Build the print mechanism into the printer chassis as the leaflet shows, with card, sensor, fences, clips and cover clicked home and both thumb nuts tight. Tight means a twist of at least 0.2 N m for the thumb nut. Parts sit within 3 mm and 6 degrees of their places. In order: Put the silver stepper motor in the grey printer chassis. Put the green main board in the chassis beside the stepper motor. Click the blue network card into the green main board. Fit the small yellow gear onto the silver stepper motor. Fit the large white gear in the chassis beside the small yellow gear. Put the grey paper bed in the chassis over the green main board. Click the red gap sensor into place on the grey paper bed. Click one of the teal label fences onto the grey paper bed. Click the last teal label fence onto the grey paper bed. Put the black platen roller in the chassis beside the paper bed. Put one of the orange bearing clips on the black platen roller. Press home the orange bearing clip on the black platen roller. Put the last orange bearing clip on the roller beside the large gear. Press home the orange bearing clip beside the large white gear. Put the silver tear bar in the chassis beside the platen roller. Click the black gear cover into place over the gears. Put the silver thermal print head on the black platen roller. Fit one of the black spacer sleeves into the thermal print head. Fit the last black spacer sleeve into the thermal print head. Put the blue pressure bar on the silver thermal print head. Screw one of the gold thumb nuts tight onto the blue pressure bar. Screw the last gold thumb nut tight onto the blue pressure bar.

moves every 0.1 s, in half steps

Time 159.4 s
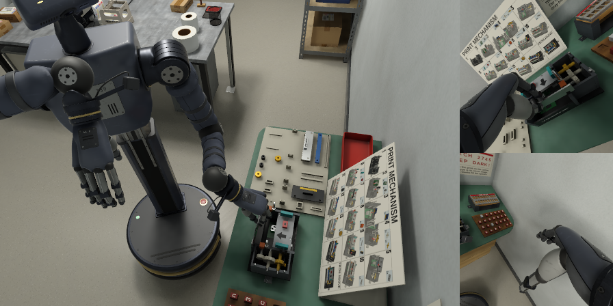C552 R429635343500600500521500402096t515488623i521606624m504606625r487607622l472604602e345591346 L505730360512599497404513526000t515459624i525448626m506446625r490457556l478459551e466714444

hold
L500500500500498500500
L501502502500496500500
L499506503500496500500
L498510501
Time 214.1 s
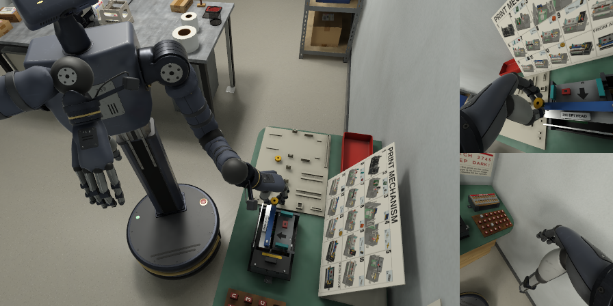C552 R429635343500600500521500402096t515488623i521606624m504606625r487607622l472604602e345591346 L518722373505600500403505478018t515469624i523436625m506436625r490457556l478458551e467713434

L500506500
L498508501
L498506501
hold
L500502500
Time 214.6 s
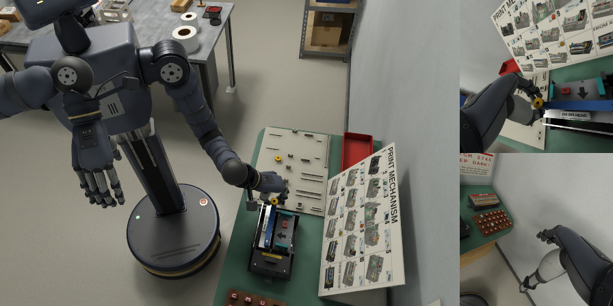C552 R429635343500600500521500402096t515488623i521606624m504606625r487607622l472604602e345591346 L518723373505600500403505478018t515469624i524436625m506436625r490457556l478458551e467713435

hold
hold
L500504500
L500506500500506500500
L498506501500532500500
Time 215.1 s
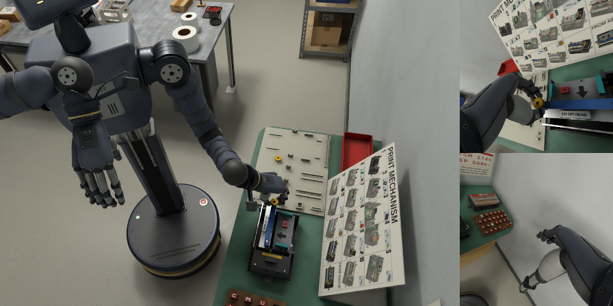C552 R429635343500600500521500402096t515488623i521606624m504606625r487607622l472604602e345591346 L518724373505600500402505482018t515469624i523436625m506436625r490457556l478458551e467714436

L498502501500562500500
L499504503501588502500e540482603
L501504502501608502500
L501502502500616500500
L499502503498608501500
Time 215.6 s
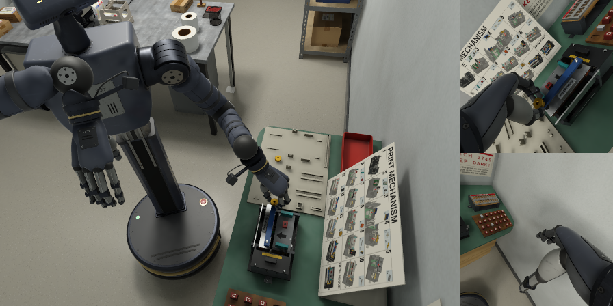C552 R429635344500600500521500402096t515488623i521606624m504606625r487607622l472604602e345591346 L518724374504600498426504567018t515469624i523436625m506436625r490457556l478458551e479707462

L499502503498566501500
L498502501498524501500
hold
hold
L500500500500500500500
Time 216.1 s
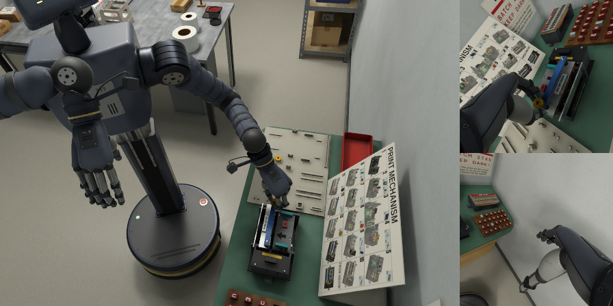C552 R429635343500600500521500402096t515488623i521606624m504606625r487607622l472604602e345591346 L518724374503600496440505580018t515469624i523436625m506436625r490457556l478458551e484701470

hold
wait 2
Lt502486496i499508498m500507497
L499502498501498502500t501494499i500503500m500503499
L506502489503498503500t500501500i500499500m500499500
L515502480507500506500t500502500i500498500m500498500
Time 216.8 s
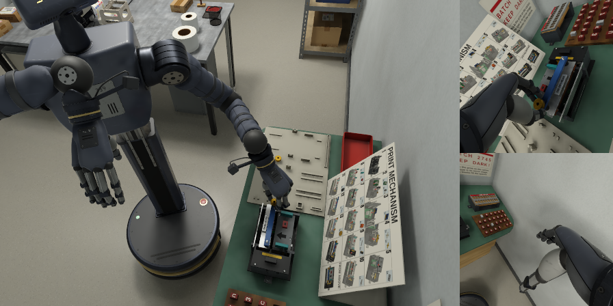C552 R428635344500600500521500402096t515488623i521606624m504606625r487607622l472604602e345591346 L519724373501600498440502580022t514474625i524437625m506436625r490457556l478458551e485701468

L528502483506502504500t500501499i500496500m500496500
L534502489t501499499i500495500m500495500
L537502484t500497499i500494500m500494500r500502503l500501502
L530502474t501493498i500496500m500496500r500501503l501503503
L511500466t503490498r500502506l501502505
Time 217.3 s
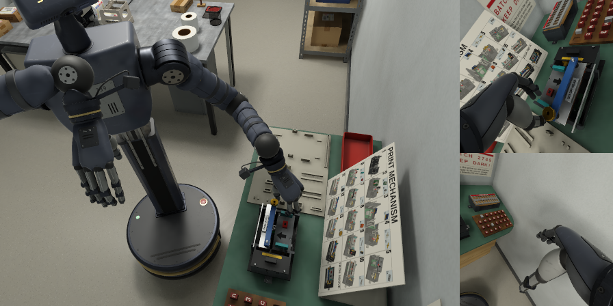C552 R429635344500600500521500402096t515488623i521606624m504606625r487607622l472604602e345591346 L526725369500600501440499580039t510483624i524429625m506429625r490458559l478461554e491699463

L490500463t505489498r500501504l500501503
L473498473t508492499l500500502
L462498489t509497500r500500502l500500502
L465500509t506502501r500500502
L477500526t502504502r500500502
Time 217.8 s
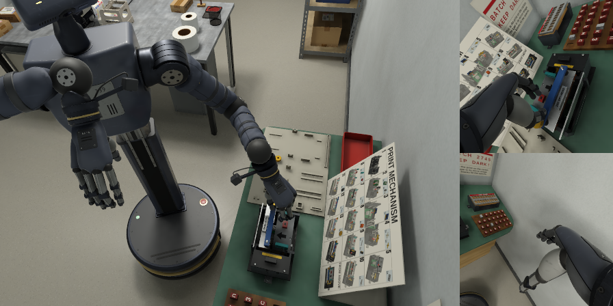C552 R428635343500600500521500402096t515488623i521606624m504606625r487607622l472604602e345591346 L519724366500600500440500580029t518473623i524429625m506429625r490459563l478461558e490701460

L495500533t498505501r500500502l501500502
L511500530t496505501r500500502
L525502522t493505501
L535500510t490503501r500501501
L538500492t490498500
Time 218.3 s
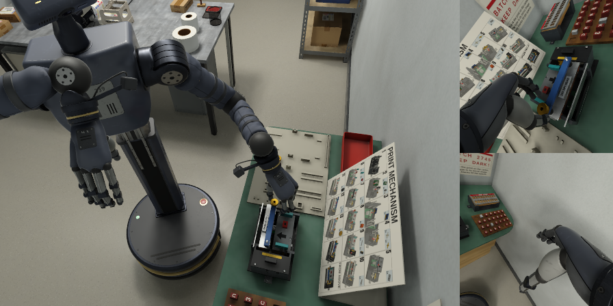C552 R428635343500600500521500402096t515488623i521606624m504606625r487607622l472604602e345591346 L522724371500600500440499580042t519486625i524429625m506429625r490459565l479461559e489700465

L532500475t492492499
L513500466t497489498
L493500464t501488499
L475500474t504492499
L465498490t507496500
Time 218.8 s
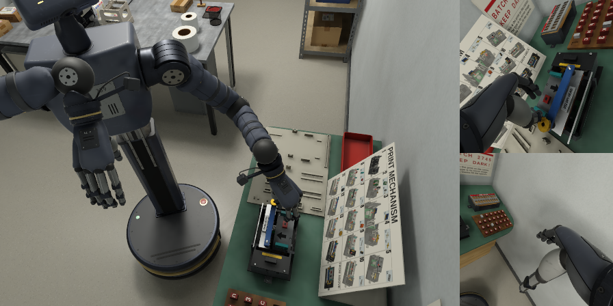C552 R429635343500600500521500402096t515488623i521606624m504606625r487607622l472604602e345591346 L523725364500600500440500580026t509470623i524429625m506429625r490460566l479461559e492700459

L465498509t507501501
L474500525t506506501
L493502534t503508502
L509502535t500511502
L525504526t496512502
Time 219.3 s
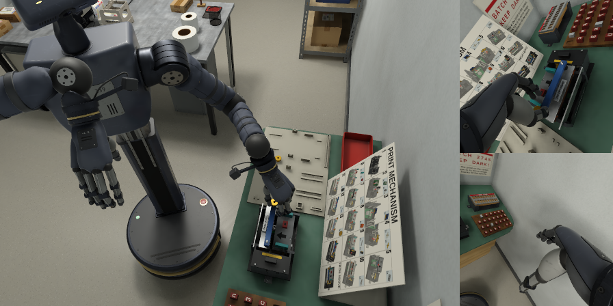C552 R428635343500600500521500402096t515488623i521606624m504606625r487607622l472604602e345591346 L519724369500600500440500580027t523471623i524429625m506429625r490460566l479461559e489701464

L536504512t491511501
L539502494
L534500478t489496499
L516500467t492489499
L494498463t497485499
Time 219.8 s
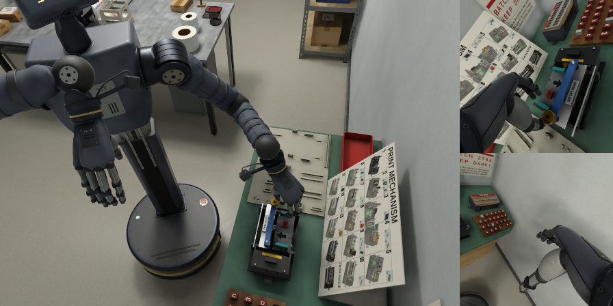C552 R429635344500600500521500402096t515488623i521606624m504606625r487607622l472604602e345591346 L526725368500600501440499580045t508489624i524429625m506429625r490460566l479461559e492699462

L476498471t504485500
L465498485t509489500
L462498504t513494501
R494498501 L468498521t513502502
L486500533t509507502
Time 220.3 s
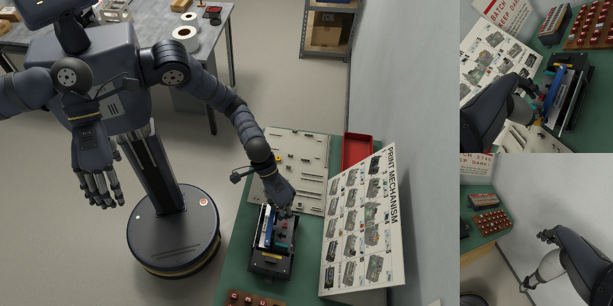C552 R428635343500600500521500402096t515488623i521606624m504606625r487607622l472604602e345591346 L519724367500600500441500580022t517466622i524429625m506429625r490460566l479461559e490701461

R500498504 L507502536t505512503
L526502528t500514502
L537502514t495513502
L540502495t493510501
L535502480t490501501
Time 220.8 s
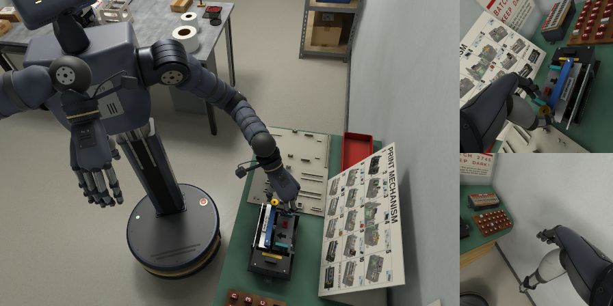C552 R428635344500600500521500402096t515488623i521606624m504606625r487607622l472604602e345591346 L524724370499600500440499580050t527494625i524429625m506429625r490460566l479461559e490699464

R505502498 L519502469t490492500
L502500464t489482500
L487500471t489473499
L478500481t491466498
R502502495 L479500498t493463497
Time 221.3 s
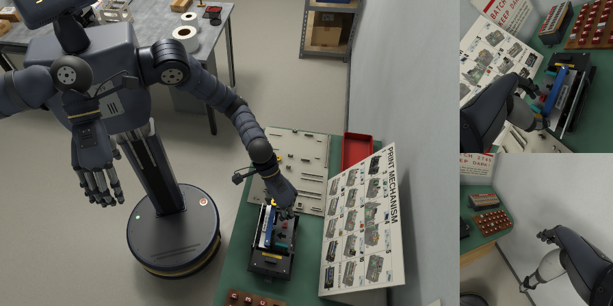C552 R428635344500600500521500402096t515488623i521606624m504606625r487607622l472604602e345591346 L521724366499600501440499580049t516493625i524429625m506429625r490460566l479461559e491701459

L487500515t493468495
L500500530t495481495
L512498536499500498500t496490497
L511496534496500495500t493497499
L505494531492500493500t488504501
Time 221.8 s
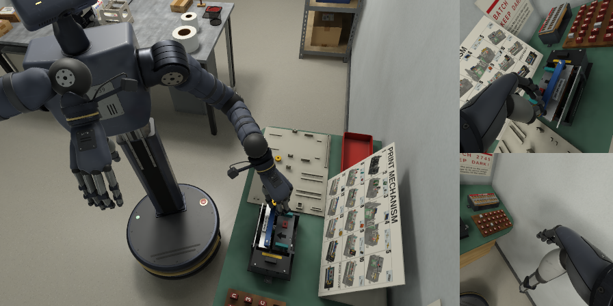C552 R428635342500600500521500402096t515488623i521606624m504606625r487607622l472604602e345591346 L518724370501600497440503580012t522456619i524429625m506429625r490460566l479461559e487701466

R505498506 L505496526t485511502
Lt483517503
L513502514t481521504
Lt481518502
R504502498 L508506499t492512501
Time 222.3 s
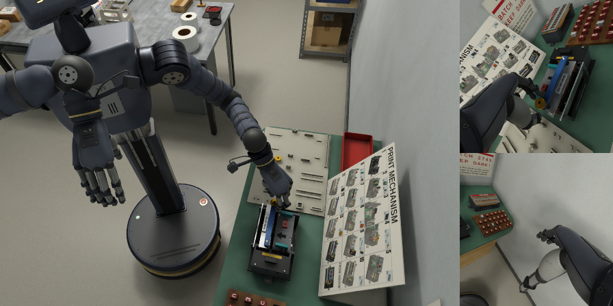C552 R429635344500600500521500402096t515488623i521606624m504606625r487607622l472604602e345591346 L519724374503600496440505580034t504478623i524429625m506429625r490460566l479461559e485700470

Lt507503501
R494500496 L496498495t511499501
Lt510497501
L498498501t505498500
hold
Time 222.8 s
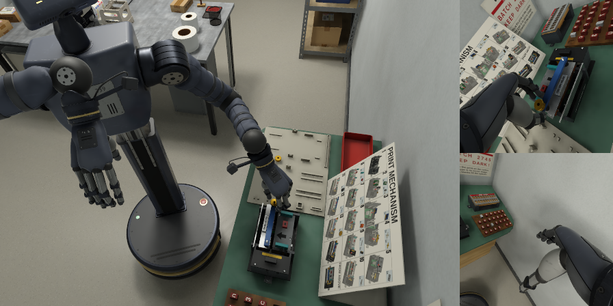C552 R428635343500600500521500402096t515488623i521606624m504606625r487607622l472604602e345591346 L519724373503600496440505580034t514478624i524429625m506429625r490460566l479461559e485700469

hold
L500500500
hold
L503500501
L519502494503500503500
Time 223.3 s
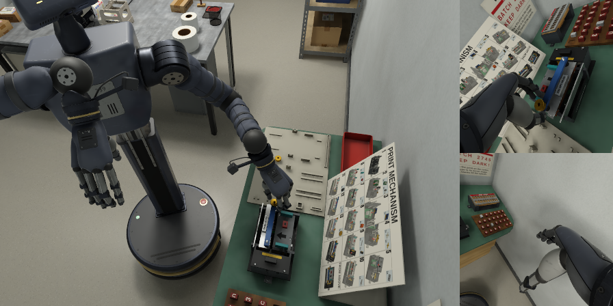C552 R428635343500600500521500402096t515488623i521606624m504606625r487607622l472604602e345591346 L519724373503600497440504580034t515478624i524429625m506429625r490460566l479461559e485700469

L537502485507500506500
L536500477
L526500471503500501500t500494500
L509500465t502490500
L491498465t505488500
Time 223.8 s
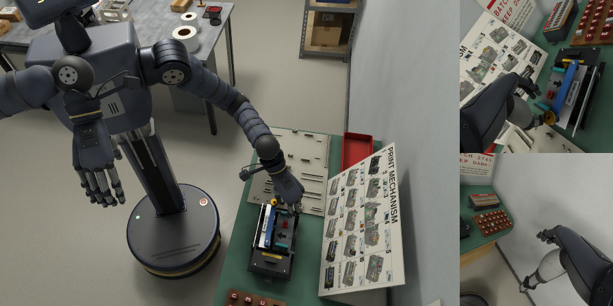C552 R429635344500600500521500402096t515488623i521606624m504606625r487607622l472604602e345591346 L526724368500600501440500580038t509482624i524429625m506429625r490460566l479461559e492699462

L473498475t508491500
L462498489t511495500
L464500507t510501500
L474500525t504504500
L492500532t499505500
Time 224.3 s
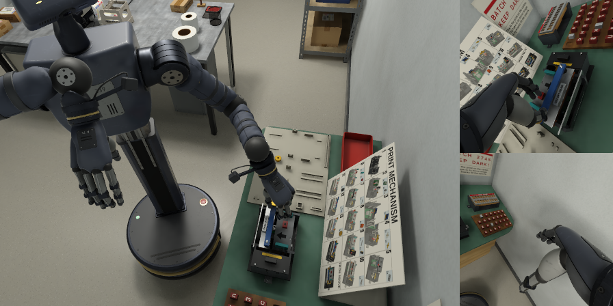C552 R428635343500600500521500402096t515488623i521606624m504606625r487607622l472604602e345591346 L519724368500600500440500580029t520473624i524429625m506429625r490460566l479461559e490701462

L509500531t496505501
L525502522t493505501
L535500509t490504500
R503500501 L536500493t490498499
L531500477t492493499
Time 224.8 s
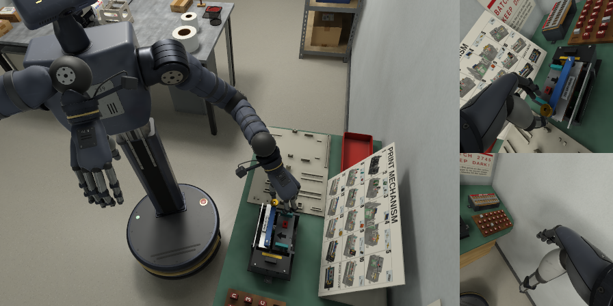C552 R428635344500600500521500402096t515488623i521606624m504606625r487607622l472604602e345591346 L525724371500600501440499580043t512487625i524429625m506429625r490460566l479461559e491699465

L513500466t496489499
L493500464t501489499
L475498474t504492499e503504483
L464496488t509494500
L463496506t512500501
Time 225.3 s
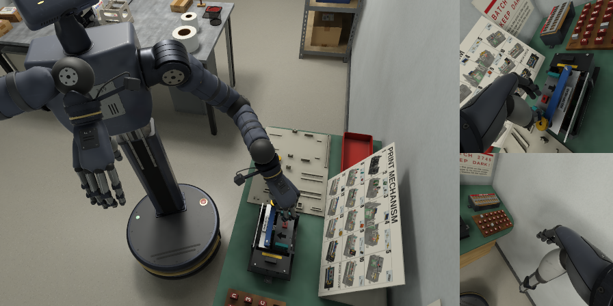C552 R429635343500600500521500402096t515488623i521606624m504606625r487607622l472604602e345591346 L521724365500600500440500580025t511469622i524429625m506429625r490460566l479461559e492700460

L471500524t509505502
L489502534t506509502
L509502535t502511502
L526500523t498510502
L535500510t493509502
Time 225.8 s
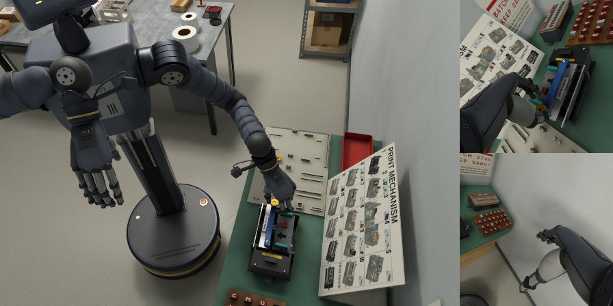C552 R428635343500600500521500402096t515488623i521606624m504606625r487607622l472604602e345591346 L521724371500600500440500580038t525482625i524429625m506429625r490460566l479461559e490699466

L537502494t492504501
L531502477t491497500
L516500467t490489499
L499500463t493481499
L482498471t498475498
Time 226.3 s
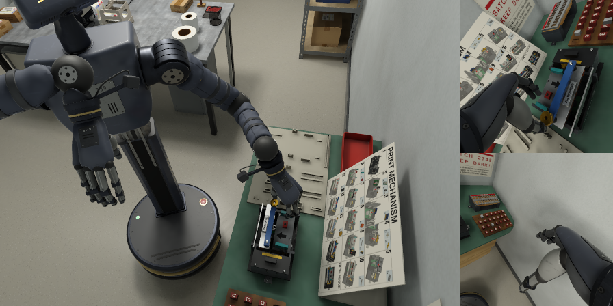C552 R429635344500600500521500402096t515488623i521606624m504606625r487607622l472604602e345591346 L524725367500600501440499580053t504497624i524429625m506429625r490460566l479461559e493699461

L470498478t506471498
R498502495 L468496492t513469498
L472494506t519468498
L484494514t522469497
L496496515t523473496
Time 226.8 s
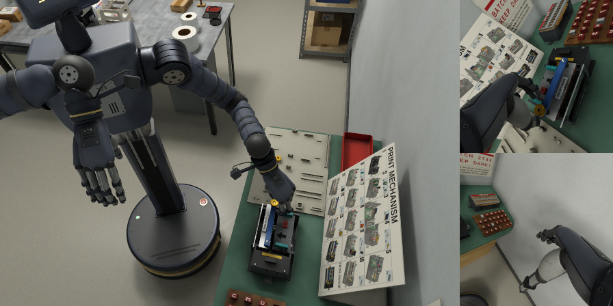C552 R429635344500600500521500402096t515488623i521606624m504606625r487607622l472604602e345591346 L520725371500600501440499580034t503478623i524429625m506429625r490460566l479461559e490700465

L493494514492500497500t523476496
L488492512489500494500t522480495
R500500496 L492494506t520483495
Lt512487496
L502498495t504493498
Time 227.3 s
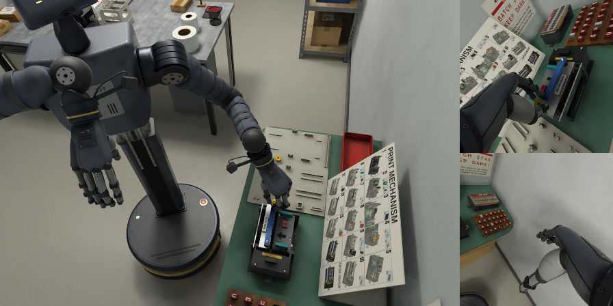C552 R428635343500600500521500402096t515488623i521606624m504606625r487607622l472604602e345591346 L518724374503600496440505580017t528461620i524429625m506429625r490460566l479461559e486699471

Lt499501501
R503500503 L503500501t496507503
Lt494510503
L501500502t492512504
L500494500t491513503
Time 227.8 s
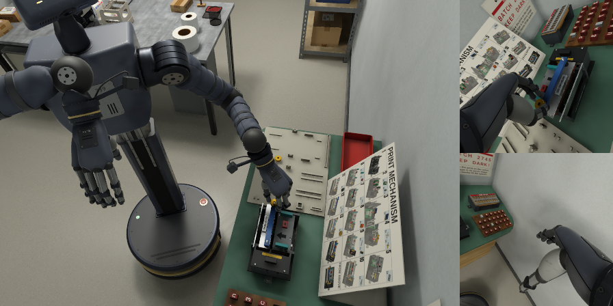C552 R429635344500600500521500402096t515488623i521606624m504606625r487607622l472604602e345591346 L519724374503600496440505580026t523470623i524429625m506429625r490460566l479461559e486699470

L500486500t492511502
R499500498 L499482498t494506501
L499484498
L500490500
hold
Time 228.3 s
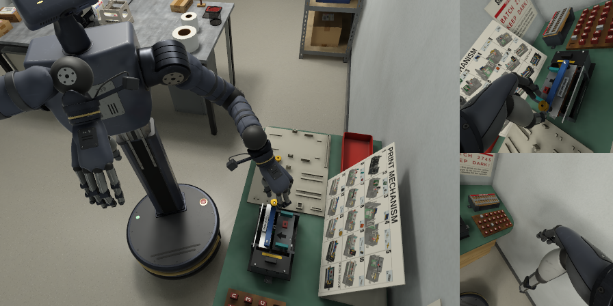C552 R429635343500600500521500402096t515488623i521606624m504606625r487607622l472604602e345591346 L519720374503600496440505580034t516478625i524429625m506429625r490460566l479461559e488699470

hold
L500500500
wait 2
L496510502500478500500
L496520502500460500500
L496518500500470500500
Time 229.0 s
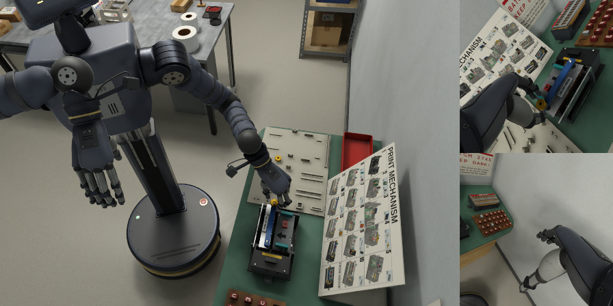C552 R429635343500600500521500402096t515488623i521606624m504606625r487607622l472604602e345591346 L518722374503600496429505570034t515478625i524429625m506429625r490460566l479461559e484702467

L498512501
L500506500
hold
R501500502
L500500500
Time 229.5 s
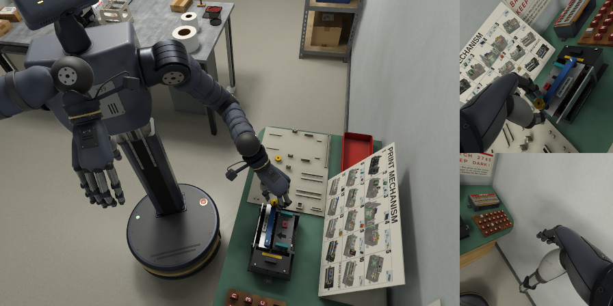C552 R429635343500600500521500402096t515488623i521606624m504606625r487607622l472604602e345591346 L518724374503600497426505567034t515478625i524429625m506429625r490460566l479461559e482703466

Lt500494500i500504500m500504500
Lt500493500i500505500m500505500
L501502502i500505500m500505500
Lt500494500i500505500m500505500
L500500500500498500500t499495500i500505500m500505500
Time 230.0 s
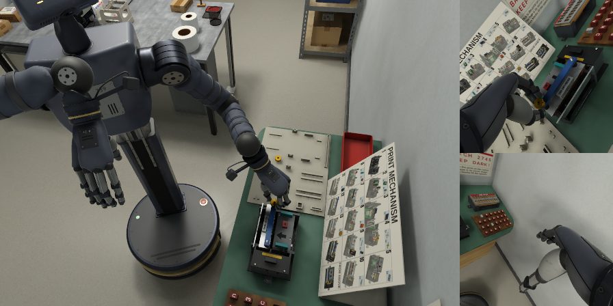C552 R429635343500600500521500402096t515488623i521606624m504606625r487607622l472604602e345591346 L518724374503600497426505567021t516471625i524435626m506434626r490460566l479461559e482703467

Lt499499500i500501500m500501500
L498500501500500500500t501486495i499506498m500506497r500500499l500500499
Lt503473489i498512495m499512494r500500497l500500498
L500500500500504500500t504464483i497518493m499517492l501500497
L500498500500524500500t504467484r500500497
L503498501499544498500t503467485m500517492r500500497l501499497
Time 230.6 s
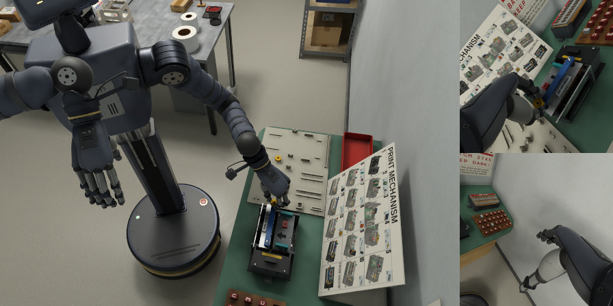C552 R428635343500600500521500402096t515488623i521606624m504606625r487607622l472604602e345591346 L518724374503600497431504572016t516467624i523437625m505435625r490460563l479461557e484702468

L503498501499554498500i498517494m500518492
L503498501500556500500r500500497l500500498
L503498501498556501500r500500497l500500498
L503498501498552501500
L502498499500532500500
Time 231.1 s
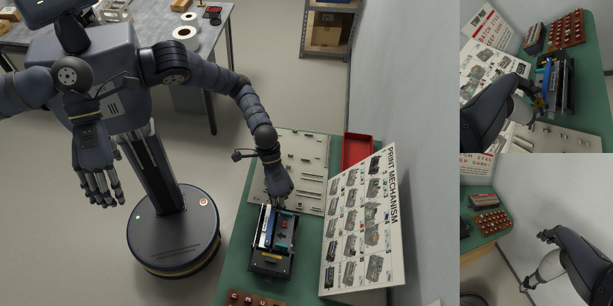C552 R429635343500600500521500402096t515488623i521606624m504606625r487607622l472604602e345591346 L518724374502600495470505595016t517468624i525437625m506436625r490460559l479460553e496689477

L500498500500512500500r500499498l500499498
hold
Lt500470487i497514495m500515493
Lt498477491i497511497m500512495r499499499l500499499
hold
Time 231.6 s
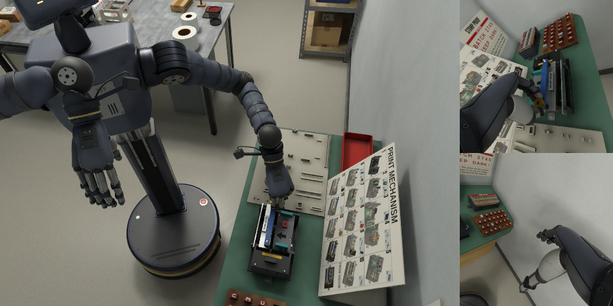C552 R429635343500600500521500402096t515488623i521606624m504606625r487607622l472604602e345591346 L518724374501600495479505598016t517468624i525437625m506436625r490459557l478459551e497688477

Lr499498499
L499498498i498512496
hold
hold
L502498499500524500500i498511496
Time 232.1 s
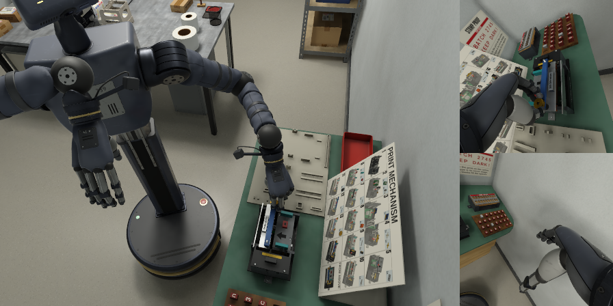C552 R429635343500600500521500402096t515488623i521606624m504606625r487607622l472604602e345591346 L518724374501600495479505598017t516468624i524437625m506436625r490457556l478458551e497688477

L502498499500544500500
L502498499500532500500t501473489i497512496m499514494
Lt501469487i497514495m499516493
Lt502466484i497516494m499517492
hold
